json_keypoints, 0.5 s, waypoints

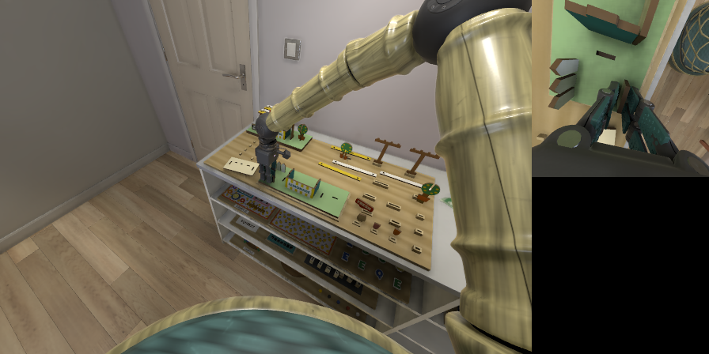R 729 95 54, 0 0 -100, -92 40 0, 17. Base. Head 9 44. Camera 132 12 630, 71 11 -69, 15 -99 0
{"arm": {"points": [729.3, 95.5, 173.7, 746.1, 87.6, 53.7, 712.2, 102.4, 53.8]}, "base": [0.0, 0.0, 0.000], "head": [0.151, 0.768]}

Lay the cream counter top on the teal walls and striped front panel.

{"arm": {"points": [729.2, 95.8, 192.0, 745.9, 88.1, 72.0, 712.0, 102.9, 72.0]}, "base": [-0.1, 0.0, -0.001], "head": [0.153, 0.768]}
